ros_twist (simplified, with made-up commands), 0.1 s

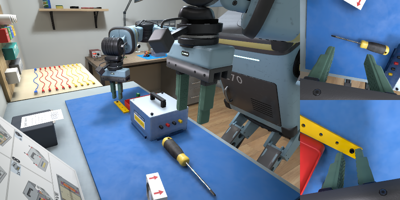R 549 -276 47, 0 0 -100, 70 -72 0, 19. L 561 224 202, -1 0 -100, 2 -100 0, 50. Base. Camera 779 472 365, -42 -81 -40, -88 47 -1

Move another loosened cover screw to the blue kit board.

right_twist: {linear: {x: -0.053, y: 0.078, z: 0.105}, angular: {x: 0.01, y: 0.00, z: -0.80}}
right_gripper: {position: 0.019}
left_twist: {linear: {x: 0.000, y: 0.000, z: 0.000}, angular: {x: 0.00, y: 0.00, z: 0.00}}
left_gripper: {position: 0.050}
cmd_vel: {linear: {x: 0.000, y: 0.000}, angular: {z: 0.00}}
